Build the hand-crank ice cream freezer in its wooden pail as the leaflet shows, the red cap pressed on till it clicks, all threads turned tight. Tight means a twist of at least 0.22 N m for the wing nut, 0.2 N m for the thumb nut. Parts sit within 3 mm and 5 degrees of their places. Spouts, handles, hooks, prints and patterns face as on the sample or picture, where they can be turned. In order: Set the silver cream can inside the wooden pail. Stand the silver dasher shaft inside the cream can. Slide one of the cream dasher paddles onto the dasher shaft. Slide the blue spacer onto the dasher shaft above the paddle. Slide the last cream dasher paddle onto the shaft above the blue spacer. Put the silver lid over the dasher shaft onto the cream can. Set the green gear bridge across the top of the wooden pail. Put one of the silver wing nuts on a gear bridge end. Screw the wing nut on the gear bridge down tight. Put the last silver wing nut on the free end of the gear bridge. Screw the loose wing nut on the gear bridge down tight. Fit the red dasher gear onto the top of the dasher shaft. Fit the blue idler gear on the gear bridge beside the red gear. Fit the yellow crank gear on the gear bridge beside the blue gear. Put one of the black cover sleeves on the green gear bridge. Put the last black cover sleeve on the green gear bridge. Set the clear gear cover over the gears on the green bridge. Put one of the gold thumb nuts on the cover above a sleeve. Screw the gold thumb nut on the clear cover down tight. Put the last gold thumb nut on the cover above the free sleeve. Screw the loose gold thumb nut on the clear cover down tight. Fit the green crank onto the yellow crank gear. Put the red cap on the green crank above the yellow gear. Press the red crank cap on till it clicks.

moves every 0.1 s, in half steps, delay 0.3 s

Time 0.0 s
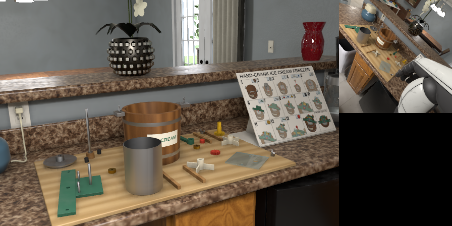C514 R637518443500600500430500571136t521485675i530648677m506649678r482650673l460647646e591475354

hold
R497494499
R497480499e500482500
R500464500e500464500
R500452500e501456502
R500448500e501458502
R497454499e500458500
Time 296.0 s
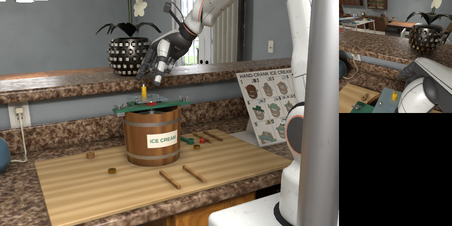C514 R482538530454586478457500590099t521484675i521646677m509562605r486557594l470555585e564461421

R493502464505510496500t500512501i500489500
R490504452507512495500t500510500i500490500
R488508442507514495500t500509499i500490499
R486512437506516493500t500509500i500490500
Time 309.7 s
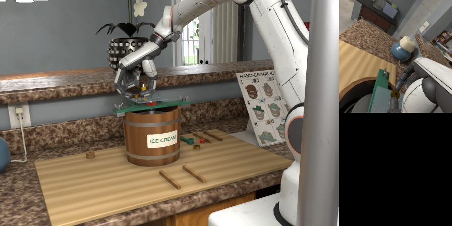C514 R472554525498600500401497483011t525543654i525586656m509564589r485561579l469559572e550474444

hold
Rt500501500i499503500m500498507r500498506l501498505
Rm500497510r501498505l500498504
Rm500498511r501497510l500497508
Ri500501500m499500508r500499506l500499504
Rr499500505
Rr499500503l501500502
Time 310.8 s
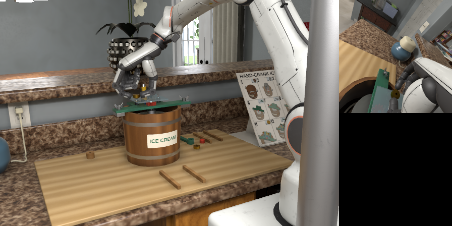C514 R472554525497600500401497483012t525543654i525591657m509561603r486558591l469556581e550474444

R497500510501504502500r500500501l500500502
R493502520499508503500r500500501l500499502
R492502512499508503500m500500501
R494500496t500500501
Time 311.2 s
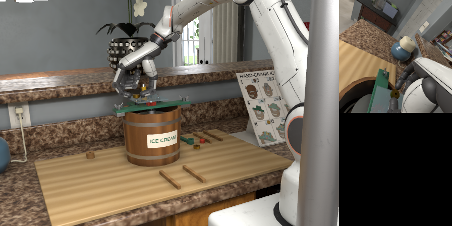C514 R471554527497600500401497486013t525543654i525591657m509562605r486557593l470556583e550474445

R501496480
R506496470
R500498466t502502500
R492498467t502503499
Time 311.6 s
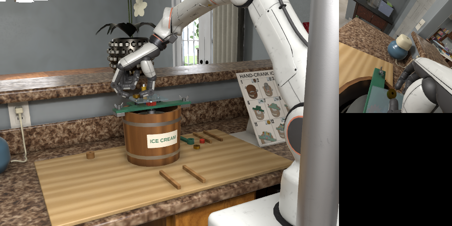C514 R470555527496600499401496488014t523541655i525591657m509562605r486557593l469555585e550474445

R480500471t502505499
R474498478t501506498
R482498481
R499498485t499505498
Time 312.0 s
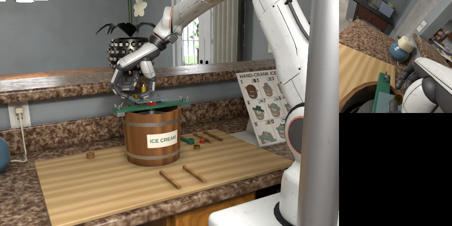C514 R469555521496600500401496488016t525539656i525591657m509562605r486557593l469555585e551471440

R527498504t499502499
R553498527t500499500
R546498530t500497501
R522498517
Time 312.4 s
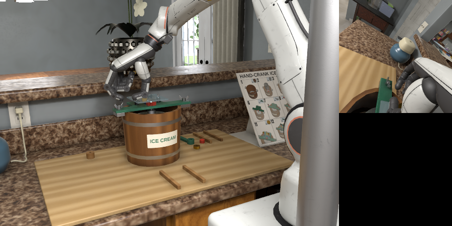C514 R470555520496600500401496488009t525546654i525591657m509562605r486557594l470555585e551470439

R503498514
R498498522
R502498527
R508498527i500498500
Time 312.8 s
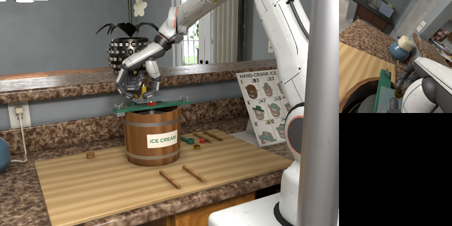C514 R474554525496600499401496488012t525543655i525592657m509562605r486557594l470555585e552472442

R505498519
R495498510i500497499
R484498498
R480498488i500499500
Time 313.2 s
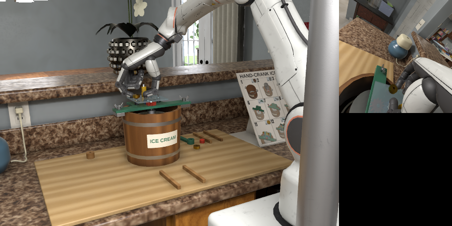C514 R474554530496600499401496488013t525543655i525591657m509562605r486557594l470555585e551475446

R485498484i500501500
R492498486
R501498480
R504498471i500499500
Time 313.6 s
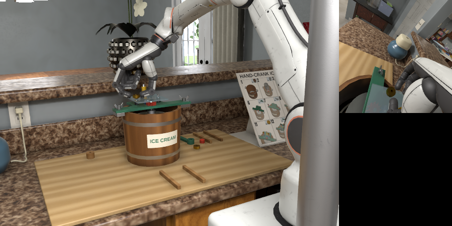C514 R470555528496600500401496488013t524542655i525591657m509562605r486557594l470555585e550475446

R500498466
R492498467t502503499
R481498473t502505499
R474498478t501505498
